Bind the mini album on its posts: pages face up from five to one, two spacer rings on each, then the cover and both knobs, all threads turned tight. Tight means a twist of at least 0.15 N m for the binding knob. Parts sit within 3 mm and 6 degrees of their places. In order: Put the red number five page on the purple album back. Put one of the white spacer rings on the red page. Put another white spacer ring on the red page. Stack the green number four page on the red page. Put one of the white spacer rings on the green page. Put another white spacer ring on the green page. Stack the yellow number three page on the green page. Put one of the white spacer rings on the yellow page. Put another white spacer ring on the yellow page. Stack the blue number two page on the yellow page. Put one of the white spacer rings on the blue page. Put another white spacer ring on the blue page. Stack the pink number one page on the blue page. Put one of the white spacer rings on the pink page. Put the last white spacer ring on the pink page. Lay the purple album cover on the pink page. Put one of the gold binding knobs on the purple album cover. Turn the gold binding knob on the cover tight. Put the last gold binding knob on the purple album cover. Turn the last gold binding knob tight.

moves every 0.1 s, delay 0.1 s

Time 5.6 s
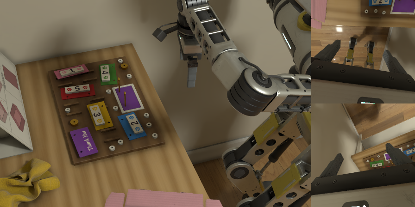C544 R529731610500600500512500401110e586674654 L527730520500600500488500599110e557691456

hold
B500500503
B502500512
B503500523
R499500499 B505500535
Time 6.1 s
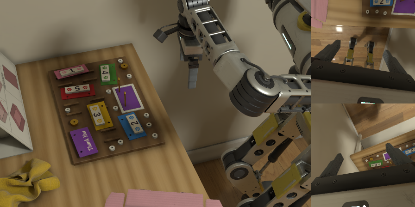C544 R525731605500600500516500401110e582674652 L527731515500600500484500599110e559691454

L500500499 B506500546
B508500556
R500500499 B509501564
R500500499 L500500499 B510501570
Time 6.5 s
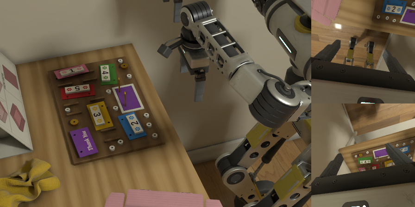C544 R514731589500600500530500405110e562674643 L529730501500600500469500595110e571691444

B510501575
B511501578
B511501579
R500500499 B511500578
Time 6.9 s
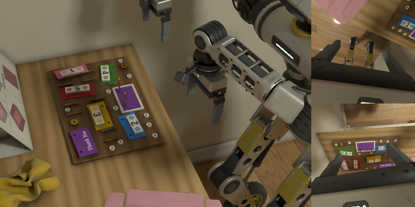C544 R501731558500600500554500416110e536673625 L539730476500600500446500584110e591691433

B510500575
B510501571
B509501565
R500500500 B508501558
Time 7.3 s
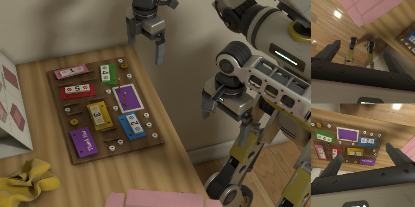C544 R497731534500600500568500427110e517673603 L549730460500600500432500573110e611692427

B506500548
L500500501 B505500538
R499500501 B504500527
R499500501 B502500515
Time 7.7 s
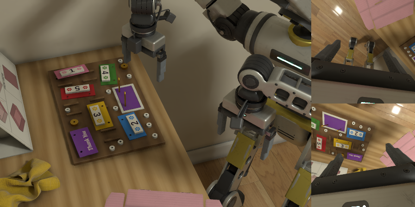C544 R497731519500600500577500436110e508673590 L557730452500600500423500564110e623692426

R500500502 L499500501
hold
hold
R500500499
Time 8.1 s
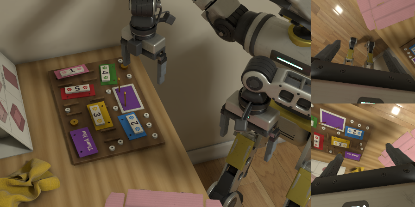C544 R497731518500600500577500436110e508674590 L558730452500600500423500564110e623691426

hold
hold
R498501502500503500482
R494504505500507500500
